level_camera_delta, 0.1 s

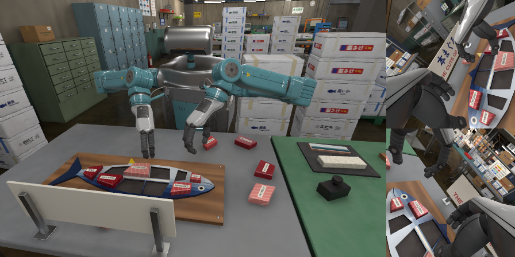R -140 350 518, 0 100 0, 16 -1 -99, 47, tips 15 15 125, 21 77 126, 4 78 126. L 10 319 493, 0 100 -1, 67 1 75, 45, tips 15 -16 124, 21 -77 126, 4 -77 126. Base. Camera 492, -1 48 88, 100 2 0

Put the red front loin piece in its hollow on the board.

R500500500500500500499t500500500i500500500m500500500 L500500500t500500500i500500500m500500500 B500498513
